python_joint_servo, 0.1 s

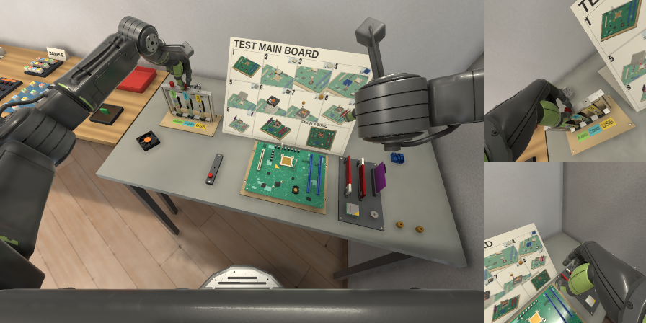R joints 123 48 -117 141 -118 106 -6, 420 -246 273, 56 9 -82, 23 -97 5, 19, tips 15 23 125, 15 70 125, 6 44 74, -10 40 66, -21 39 60. L joints 72 27 -62 61 57 -63 15, 685 186 153, 1 0 -100, -97 26 -1, 0, tips 13 -36 126, 23 -55 125, 7 -44 69, -10 -42 63, -22 -41 56. Torso joints 450. Base. Head 0 56. Camera 94 -1 587, 56 0 -83, 0 -100 0
right.servo_j([2.138, 0.844, -2.034, 2.468, -2.052, 1.845, -0.105])
right.gripper.move(0.019)
right.move_thumb(0.015, 0.023, 0.125)
right.move_index(0.015, 0.070, 0.125)
right.move_middle(0.006, 0.044, 0.074)
right.move_ring(-0.010, 0.040, 0.066)
right.move_little(-0.021, 0.039, 0.060)
left.servo_j([1.262, 0.476, -1.073, 1.067, 1.003, -1.094, 0.256])
left.gripper.move(0.000)
left.move_thumb(0.013, -0.036, 0.126)
left.move_index(0.023, -0.055, 0.125)
left.move_middle(0.007, -0.044, 0.069)
left.move_ring(-0.010, -0.042, 0.063)
left.move_little(-0.022, -0.041, 0.056)
torso.move(0.450)
base.move(0.000, 0.000, 0.000)
head.move(0.000, 0.979)

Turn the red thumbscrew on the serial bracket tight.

right.servo_j([2.137, 0.842, -2.034, 2.465, -2.052, 1.844, -0.106])
right.move_index(0.014, 0.070, 0.125)
right.move_middle(0.006, 0.044, 0.073)
right.move_little(-0.021, 0.039, 0.059)
left.servo_j([1.262, 0.474, -1.073, 1.056, 1.004, -1.089, 0.248])
left.move_thumb(0.008, -0.041, 0.125)
left.move_index(0.026, -0.053, 0.124)
left.move_middle(0.007, -0.044, 0.068)
left.move_ring(-0.010, -0.042, 0.062)
left.move_little(-0.021, -0.041, 0.056)
